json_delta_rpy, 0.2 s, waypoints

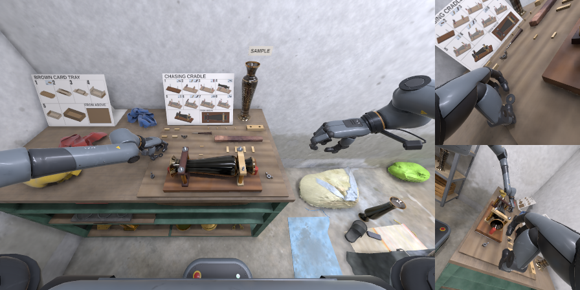R 462 -352 221, 5 23 -97, 17 96 24, 17, tips 17 23 107, 26 70 109, 6 44 75, -13 40 66. L 607 300 16, -1 -2 -100, -91 41 0, 15, tips 17 -24 108, 26 -69 109, 6 -44 75, -13 -40 66. Base. Head 0 47. Camera 130 0 601, 68 0 -73, 0 -100 0

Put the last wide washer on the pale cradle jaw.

{"right": {"position": {"x": 0.0, "y": -0.2, "z": 0.0}, "thumb": {"thumb_x": 0.1, "thumb_y": 0.1, "thumb_z": 0.4}, "index": {"index_x": 0.1, "index_y": 0.0, "index_z": 0.0}, "middle": {"middle_x": 0.0, "middle_y": 0.2, "middle_z": -0.7}, "ring": {"ring_x": -0.2, "ring_y": 0.1, "ring_z": -0.1}}, "left": {"position": {"x": -0.2, "y": 0.7, "z": -2.9}, "rotation": {"roll": 0.5, "pitch": 0.0, "yaw": -0.5}, "thumb": {"thumb_x": 0.0, "thumb_y": 0.3, "thumb_z": 0.0}, "index": {"index_x": 0.3, "index_y": 0.0, "index_z": 0.0}, "middle": {"middle_x": 0.0, "middle_y": 0.0, "middle_z": -0.4}, "ring": {"ring_x": -0.1, "ring_y": 0.1, "ring_z": -0.4}}, "base": {"forward": -0.2, "left": 0.0, "turn_left": 0.0}}
